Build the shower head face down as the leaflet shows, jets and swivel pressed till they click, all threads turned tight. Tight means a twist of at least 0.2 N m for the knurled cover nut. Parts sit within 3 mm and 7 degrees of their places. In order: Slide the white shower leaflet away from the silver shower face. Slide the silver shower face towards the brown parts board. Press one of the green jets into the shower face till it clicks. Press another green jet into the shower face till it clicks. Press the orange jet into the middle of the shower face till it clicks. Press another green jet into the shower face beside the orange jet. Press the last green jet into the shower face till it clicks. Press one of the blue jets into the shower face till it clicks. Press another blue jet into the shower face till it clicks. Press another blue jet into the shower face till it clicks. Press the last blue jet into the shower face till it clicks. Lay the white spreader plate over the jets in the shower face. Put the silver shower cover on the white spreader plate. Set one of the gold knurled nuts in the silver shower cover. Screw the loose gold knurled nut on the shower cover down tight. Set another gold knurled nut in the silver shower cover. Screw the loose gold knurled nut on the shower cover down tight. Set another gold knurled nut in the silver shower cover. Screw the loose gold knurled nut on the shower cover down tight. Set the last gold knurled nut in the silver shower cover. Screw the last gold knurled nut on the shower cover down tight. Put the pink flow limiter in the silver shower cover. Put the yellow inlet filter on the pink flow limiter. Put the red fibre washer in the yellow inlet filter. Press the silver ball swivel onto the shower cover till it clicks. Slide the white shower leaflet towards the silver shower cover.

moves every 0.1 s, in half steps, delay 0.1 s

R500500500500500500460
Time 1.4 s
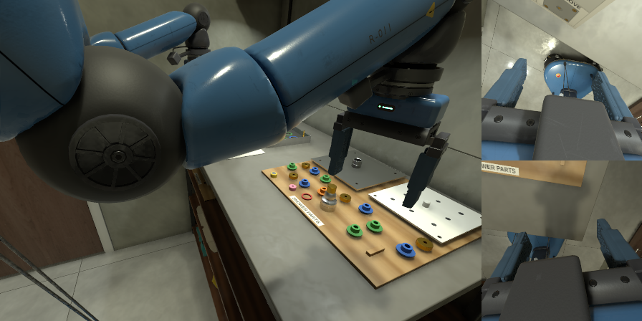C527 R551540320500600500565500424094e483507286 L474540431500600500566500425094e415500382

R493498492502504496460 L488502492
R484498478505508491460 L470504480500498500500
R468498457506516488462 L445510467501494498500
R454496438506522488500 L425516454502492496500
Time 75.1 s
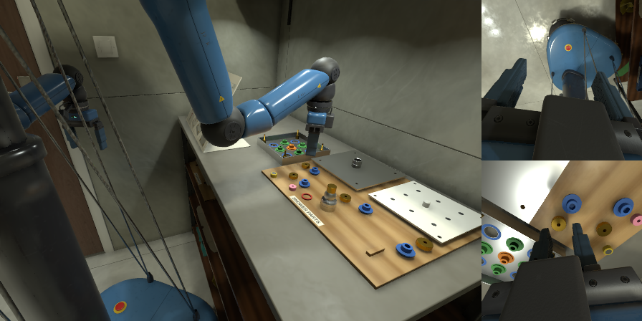C527 R561571410500600500458500409031e495536373 L373579438500600500600500491094e367532359

R513500475500514500500
R504500493498504499500
hold
hold
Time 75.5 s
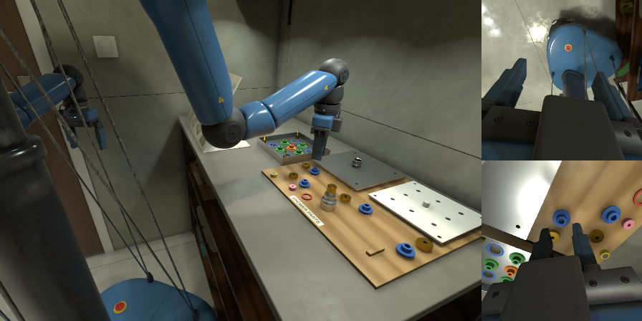C527 R563571407500600500452500412031e495536372 L373579438500600500600500491094e367532359

R500514500
R500532500
R500544500
R499548502
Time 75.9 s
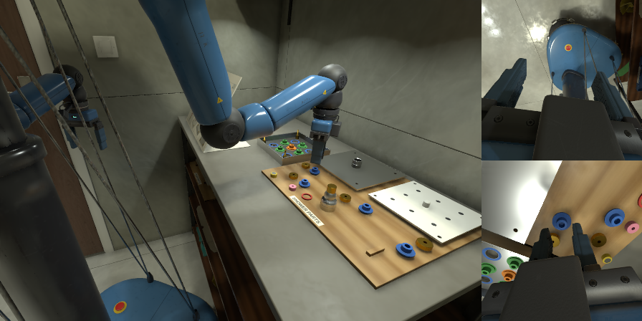C527 R563576407500600500453500412031e495536372 L373579438500600500600500491094e367532359

R497538501
R500524500
R500510500
R500502500
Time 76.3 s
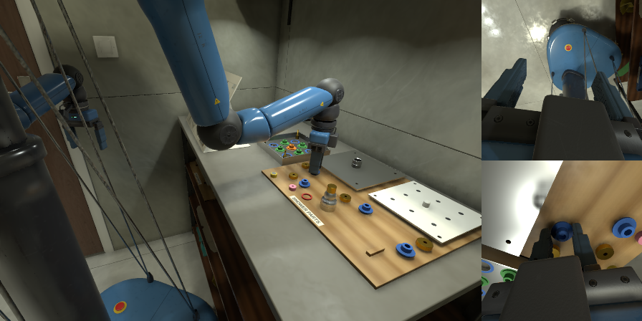C527 R563583407500600500453499412031e493536371 L373579438500600500600500491094e367532359

hold
hold
R500500500500500500470
hold
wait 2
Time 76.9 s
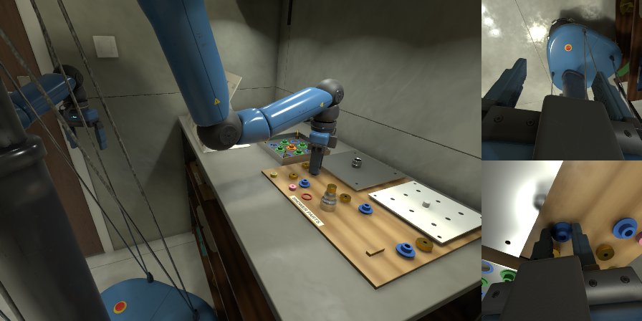C527 R563583407500600500453500412017e493536371 L373579438500600500600500491094e367532359

hold
hold
R500492500
R500480500
R500470500
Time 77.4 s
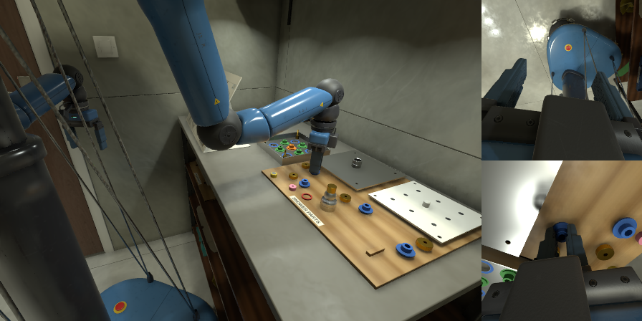C527 R563582407500600500453500412017e493536371 L373579438500600500600500491094e367532359

R500464500
R500460514500494500500
R499460539500484500500
R497468564500476500500
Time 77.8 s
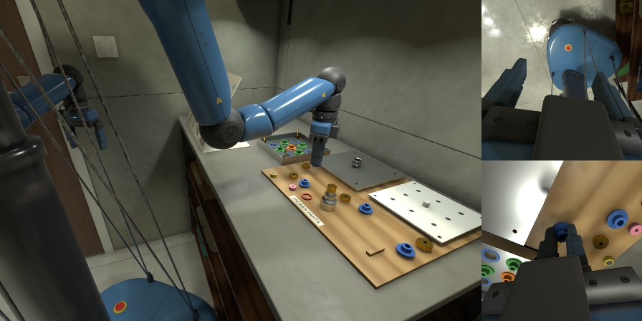C527 R563575408500600500454500411017e495536372 L373579438500600500600500491094e367532359

R499484584500468500500
R498496593500462500500
R499498596502462501500
R499498596502464501500
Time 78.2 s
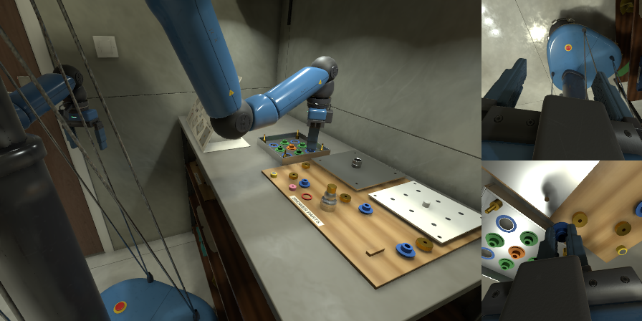C527 R563571426500600499477499403017e500532381 L373579438500600500600500491094e367532359

R499498596500462500500
R499498596501462498500
R497498595503462499500
R498498593502464501500
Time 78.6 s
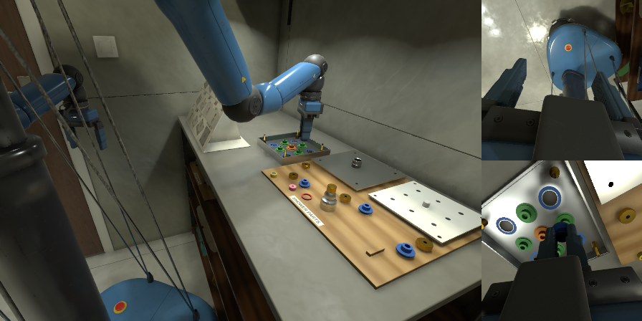C527 R562571450500600499509499400017e507524396 L373579438500600500600500491094e367532359

R498498593500464500500
R498498579500470500500
R498498556503478499500
R499498532503486499500
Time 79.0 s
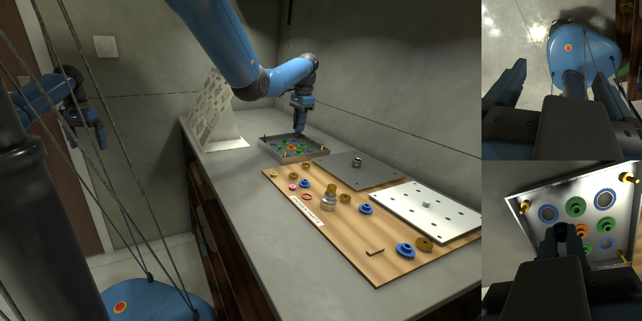C527 R562570467500600499532499405017e510516406 L373579438500600500600500491094e367532359

R500498512
hold
hold
hold
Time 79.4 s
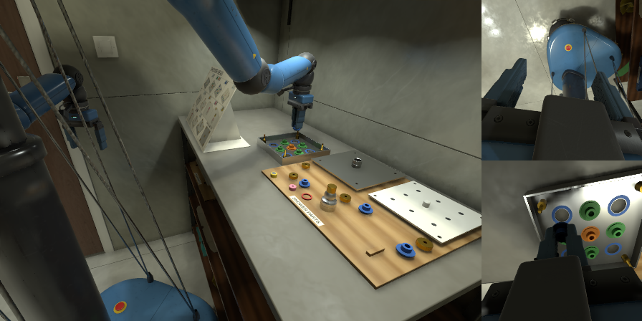C527 R562570471500600500538500407017e511514409 L373579438500600500600500491094e367532359

R500514500
R500530500
R500542500
R501548498
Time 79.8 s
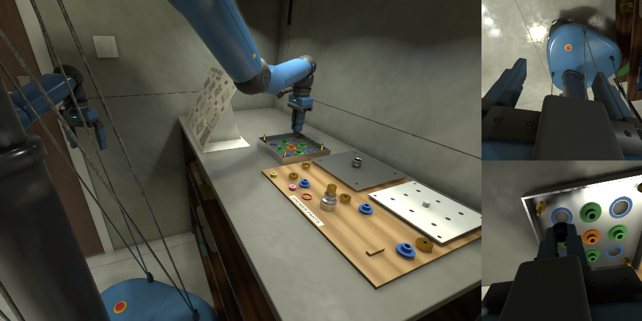C527 R562575471500600500537500407017e511514409 L373579438500600500600500491094e367532359

R501540498
R502526501
R500518500
R498518499
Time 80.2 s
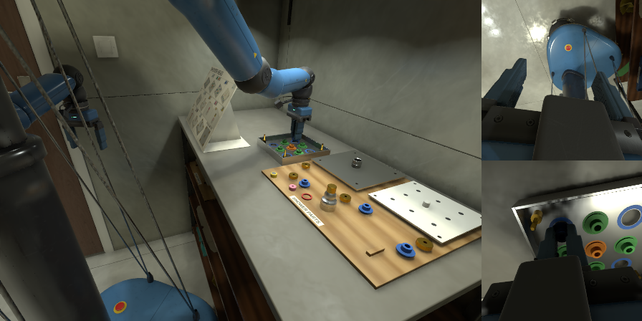C527 R562582471500600500537500407017e512513410 L373579438500600500600500491094e367532359

R500530500
R501544498
R501540498
hold
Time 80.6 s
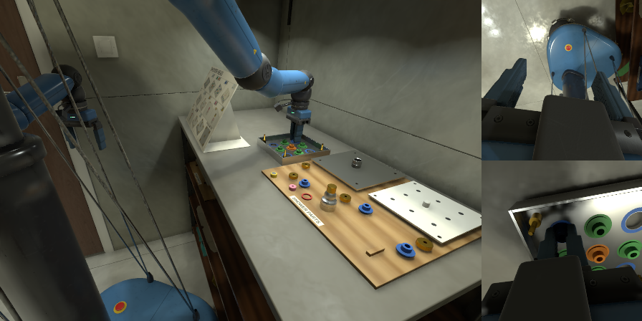C527 R562585471501600501537500407017e513511411 L372579437500600500600500491094e367532359

hold
R501520498
R501504498499500502510
R500500500
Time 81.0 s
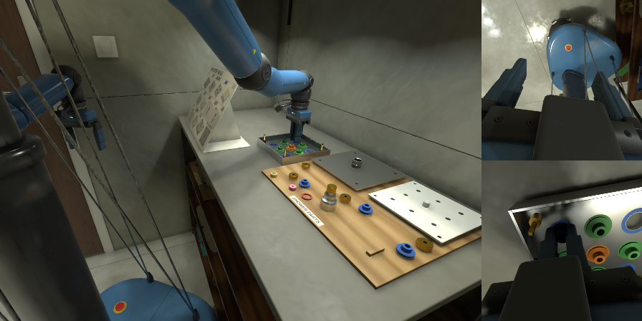C527 R562585471501600501537500407017e512512410 L372580437500600500600500491094e367532359

hold
hold
hold
hold
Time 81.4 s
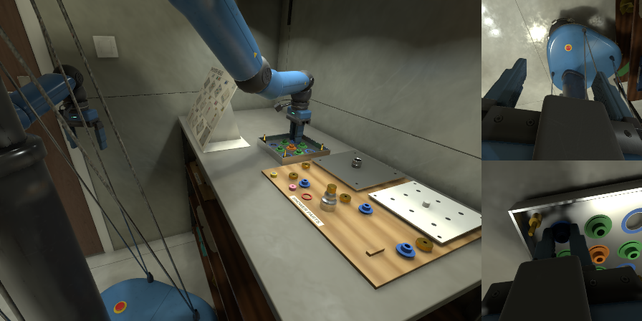C527 R562585471500600500538500407027e512513410 L373579438500600500600500491094e367532359

R502498501
R500484500
R501468498
R499456497
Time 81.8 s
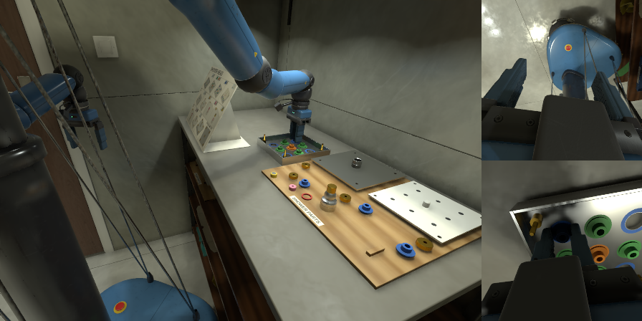C527 R562583471500600500537500407027e512513410 L373579438500600500600500491094e367532359

R499450494500500500503
R496454469
R492464438
R486482413
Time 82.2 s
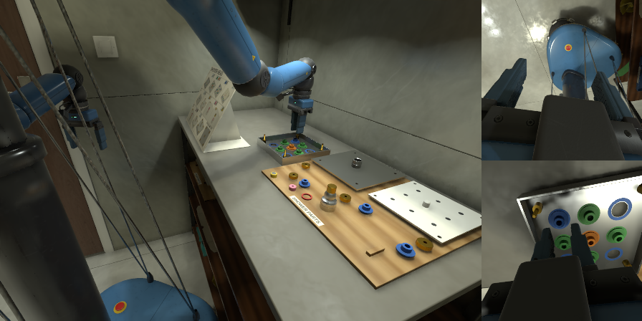C527 R561572466500600500537500407027e509519403 L373579438500600500600500491094e367532359

R486494399
R486500394
R486502394
R483502395
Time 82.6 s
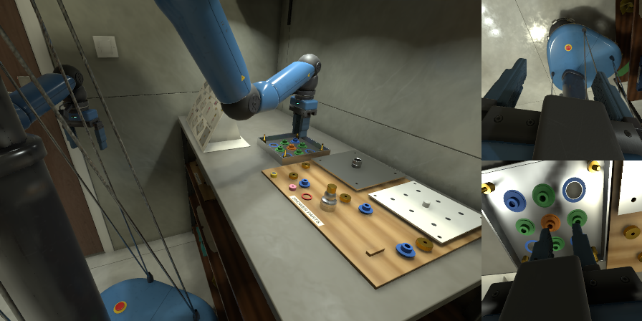C527 R559571448500600501537501407030e503528392 L373579438500600500600500491094e367532359

R485502396
R486502394
R486502394
R485502396499500497500
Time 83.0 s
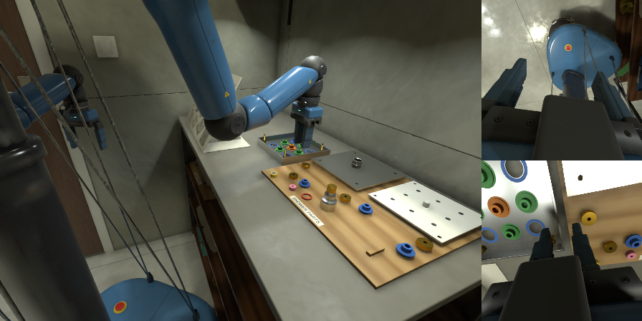C527 R556571425500600501537501407030e495535378 L373579438500600500600500491094e367532359

R487500397500500496500
R487500397500500496500
R488500403
R490502423499500497500
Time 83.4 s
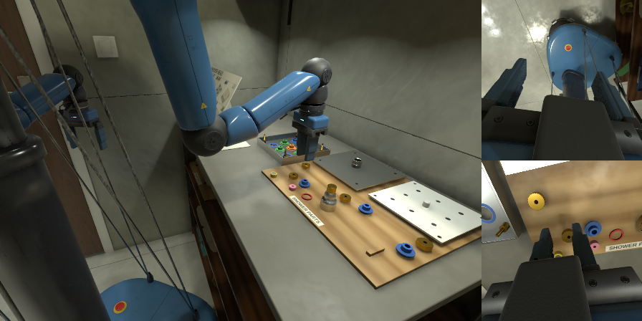C527 R553571402503600502538501407030e484539366 L373579438500600500600500491094e367532359

R493502448
R497500475
hold
hold
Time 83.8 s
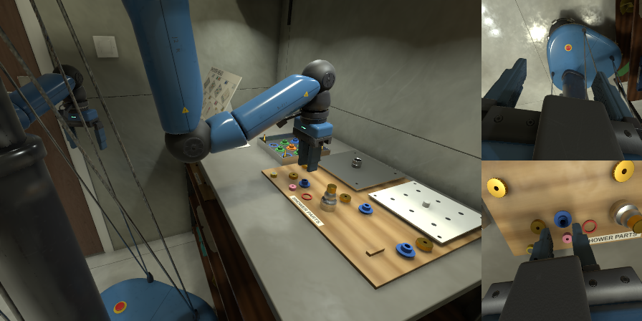C527 R551571389504600502538500407030e478539362 L373579438500600500600500491094e367532359

hold
R500518500
R498534499498500503500
R498544499498500506500
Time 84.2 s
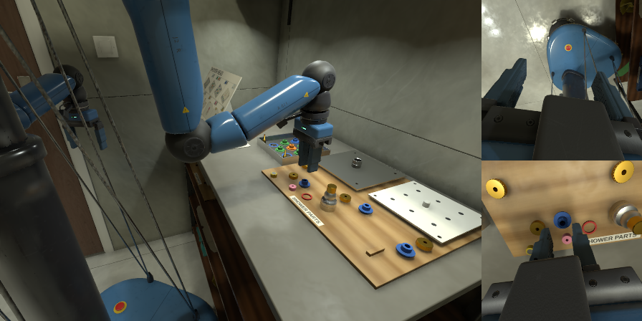C527 R551573389504600501538500407030e478540362 L373579438500600500600500491094e367532359

R498548499498500506500
R498540499
R500524500
R500510500
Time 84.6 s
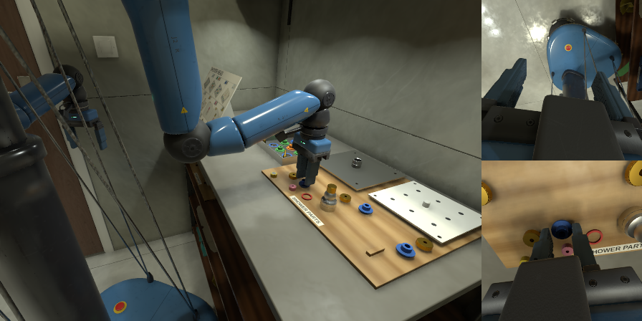C527 R551582389500600500538500407030e477540362 L373579438500600500600500491094e367532359

hold
hold
R500500500500500500470
hold
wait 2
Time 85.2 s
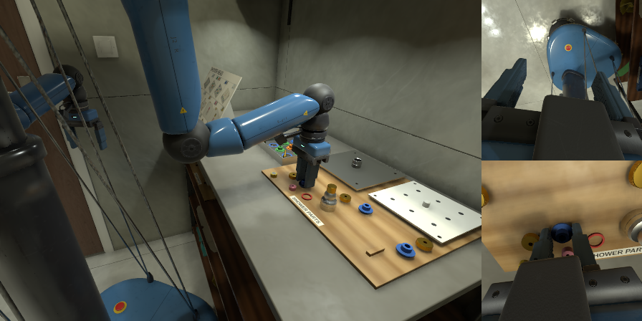C527 R551583389500600500538500407030e477540362 L373579438500600500600500491094e367532359

hold
hold
hold
hold
R500494500
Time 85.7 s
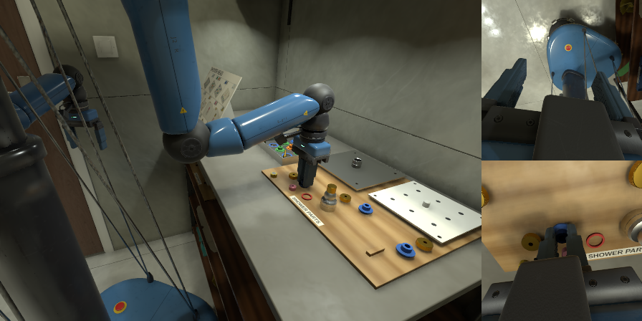C527 R551583389500600500538500407017e477540362 L373579438500600500600500491094e367532359

R500482500
R500470500
R500464500
R507460516
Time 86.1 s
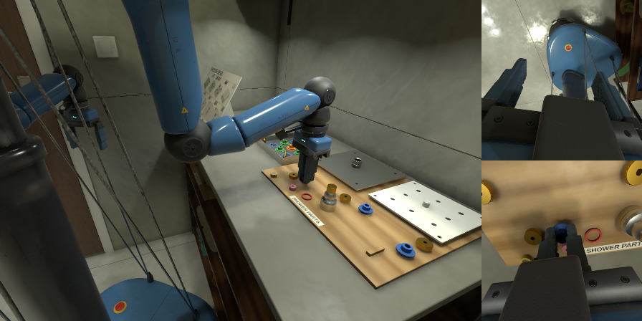C527 R551578389501600500538500407017e478539362 L373579438500600500600500491094e367532359

R517456544503500495500
R527466574
R531484593500500500500
R535496602498500503500
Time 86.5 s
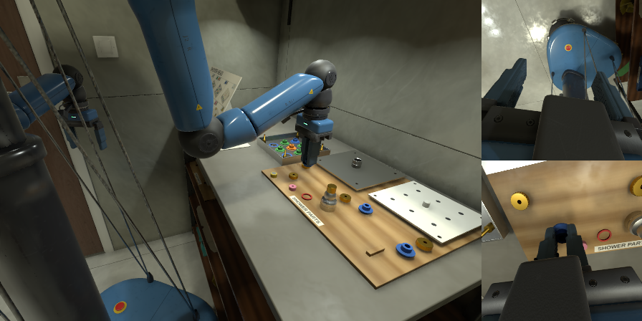C527 R555571401503600501538500407017e484539366 L373579438500600500600500491094e367532359

R537498603500500504500
R535498602501500503500
R535498602
R535498602
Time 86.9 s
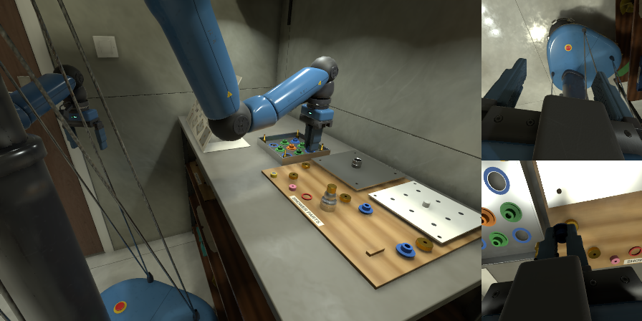C527 R564571427500600500538500407017e501532381 L373579438500600500600500491094e367532359

R535498602
R530500587
R523500564
R514500537
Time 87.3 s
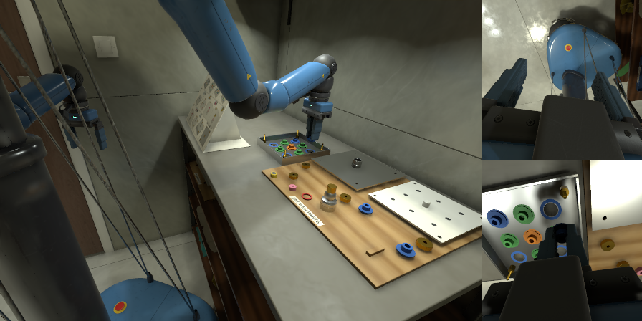C527 R570571446500600500538500407017e511523394 L373579438500600500600500491094e367532359

R505498515
R501498503500502500500
hold
hold
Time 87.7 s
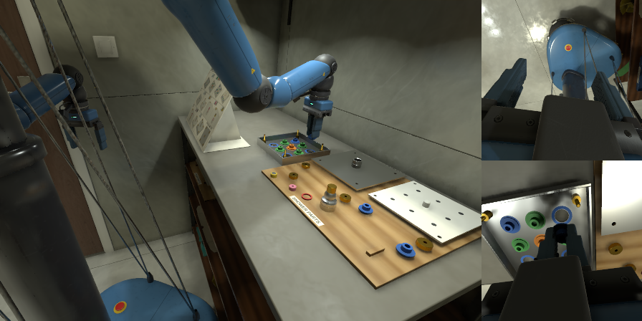C527 R571570448500600500537500407017e512522395 L373579438500600500600500491094e367532359

R501514498
R501530498
R498544499
R498548499
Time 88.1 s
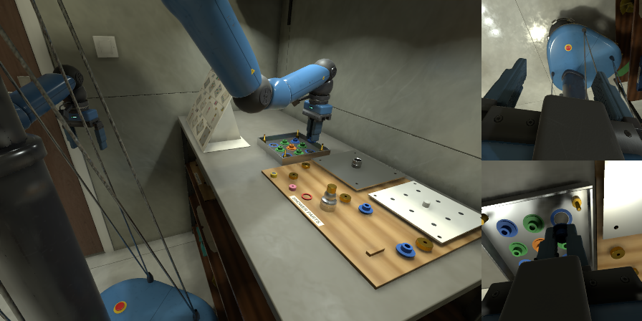C527 R571575448500600500537500407017e511522395 L373579438500600500600500491094e367532359

R498540499
R500526500
R500518500
R500516500
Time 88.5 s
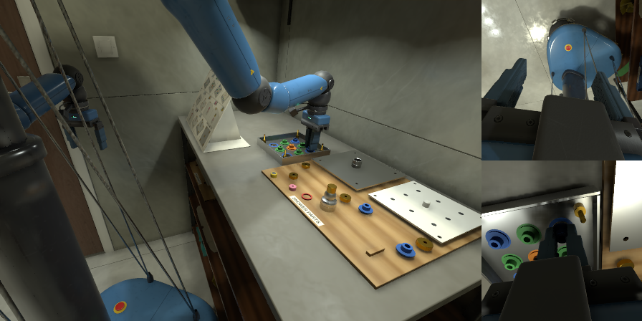C527 R571583448500600500537500407017e511523395 L373579438500600500600500491094e367532359

R500528500
R499540497
R499540497
hold
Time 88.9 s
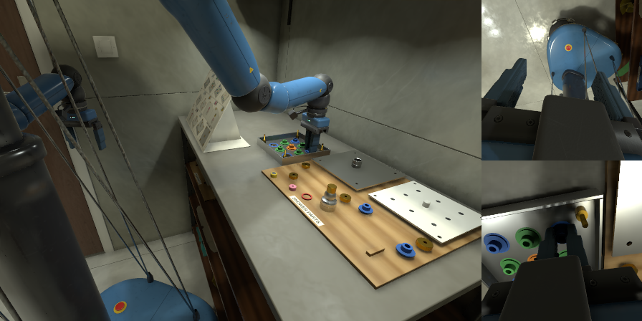C527 R571585448501600501537500407017e512522395 L372579437500600500600500491094e367532359

hold
R498520496
R498504496499500502510
R498500496
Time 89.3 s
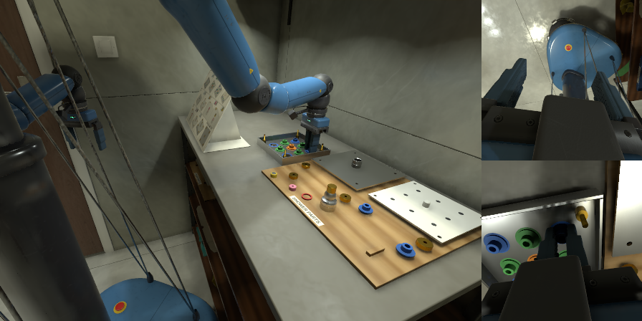C527 R571585448501600501537500407017e511522395 L372580438500600500600500491094e367532359

hold
hold
R499500497
hold
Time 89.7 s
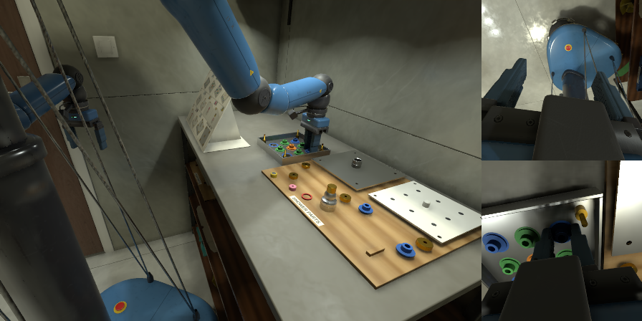C527 R571585447500600500537500407027e511523395 L373579438500600500600500491094e367532359

R502498501
R502484501
R500468500
R498456499
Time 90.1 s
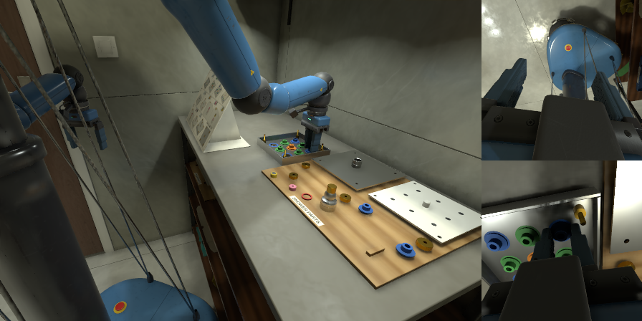C527 R571583448500600500537500407027e511523395 L373579438500600500600500491094e367532359

R499450494500500500503
R504454467
R508464434
R511482408
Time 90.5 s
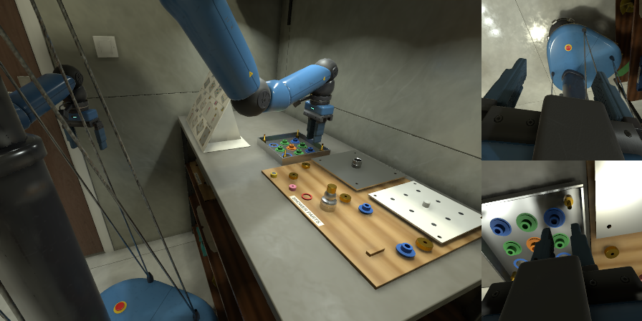C527 R571572443501600500537500407030e510524393 L373579438500600500600500491094e367532359

R511494396
R513500390
R513500390
R512500391
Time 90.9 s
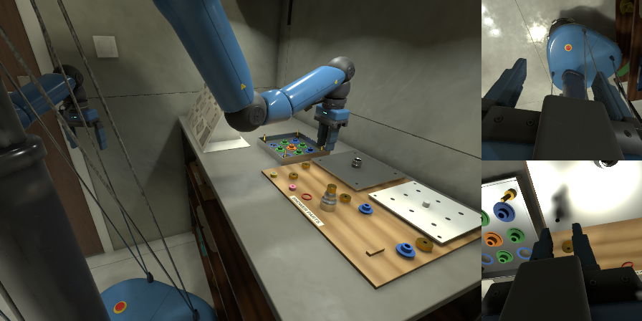C527 R574571419500600501537501407030e507529382 L373579438500600500600500491094e367532359

R513500393
R513502393
R512502391
R512500391
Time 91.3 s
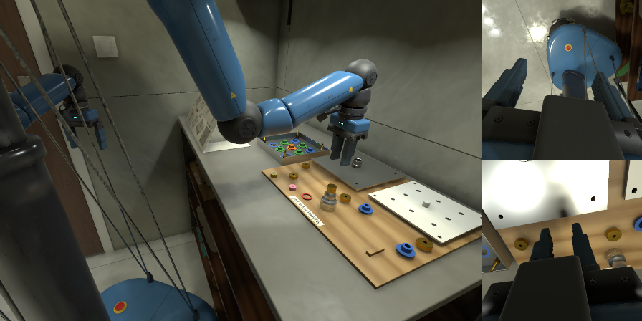C527 R577571392500600501537501407030e503533369 L373579438500600500600500491094e367532359

R513500393
R513500393
R512498399
R508500420
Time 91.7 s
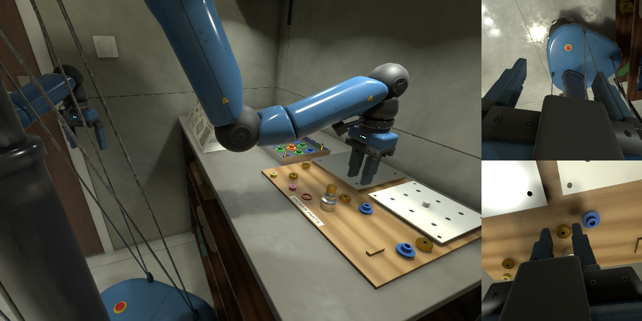C527 R580571369500600501537501407030e503534362 L373579438500600500600500491094e367532359

R506500445
R505500473
R502498494
hold
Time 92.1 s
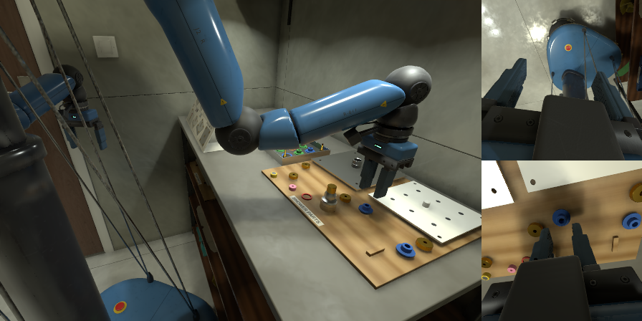C527 R581571361500600500537500407030e504534360 L373579438500600500600500491094e367532359

hold
R500500500
hold
R500508500
R500524500
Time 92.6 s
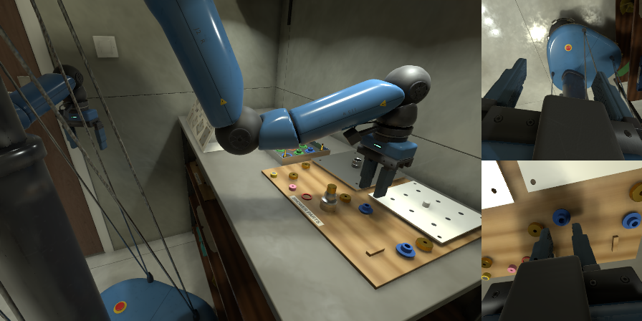C527 R581571361500600500537500407030e504534360 L373579438500600500600500491094e367532359

R500540500
R500548500
R500544500
R500530500
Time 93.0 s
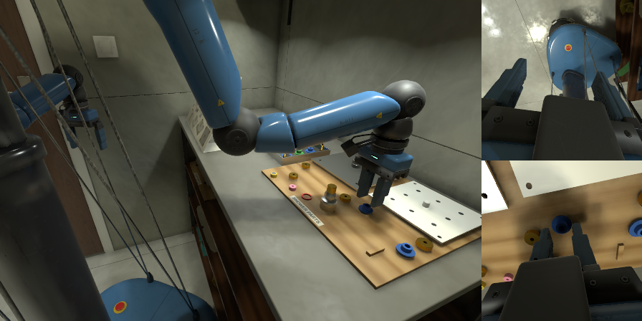C527 R581579361500600500537500407030e502534360 L373579438500600500600500491094e367532359

R500516500
R500506500
hold
hold
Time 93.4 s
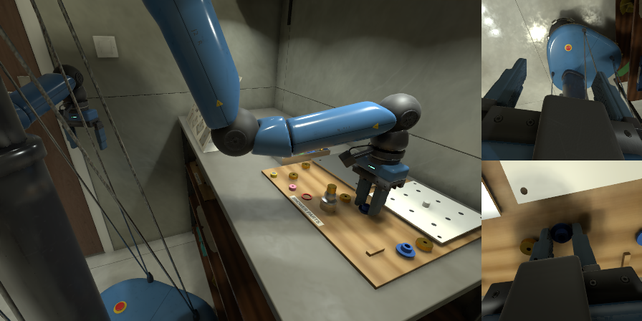C527 R581583361500600500537500407030e502534360 L373579438500600500600500491094e367532359

R500500500500500500470
hold
hold
hold
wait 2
